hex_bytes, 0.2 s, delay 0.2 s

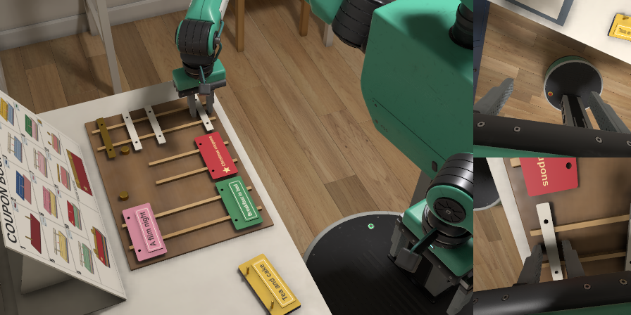R -84 1034 1068, 0 100 1, -93 0 -36, 30. L 281 826 493, 0 100 0, -55 0 84, 110. Base. Camera 1059, 0 75 66, 100 0 0

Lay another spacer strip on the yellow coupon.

800800800800800800F46800800800800800800000800800800
